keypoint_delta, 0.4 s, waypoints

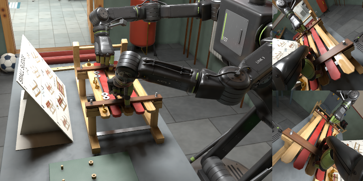R -96 562 1171, 0 100 0, 30 0 -95, 12, tips 17 28 106, 18 65 107, 6 45 62, -10 43 56, -22 42 51. L -19 563 902, 0 100 0, 27 0 -96, 12, tips 17 -28 107, 18 -64 108, 6 -45 63, -10 -42 56, -22 -42 51. Base. Camera 703, 2 49 87, 100 -4 0

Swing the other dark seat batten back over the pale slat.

R500501500498500504501500496t500497500i500502500m500499501r500499500l500500500 L500500500501499496499499505t500503501i500497500m500500500r500500500l500500500 B500500500
